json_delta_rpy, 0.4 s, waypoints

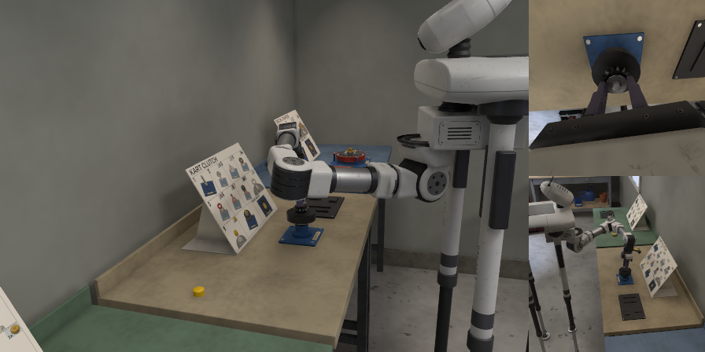R 573 -208 126, -13 -1 -99, -1 -100 1, 35. Base. Camera 468 1145 584, 15 -95 -26, -99 -15 -4

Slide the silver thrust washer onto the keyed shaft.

{"arm": {"position": {"x": -2.5, "y": 0.2, "z": -5.1}, "rotation": {"roll": -0.1, "pitch": -7.4, "yaw": 0.0}, "grip": 0.22}, "base": {"forward": 0.2, "left": 0.1, "turn_left": 0.0}}
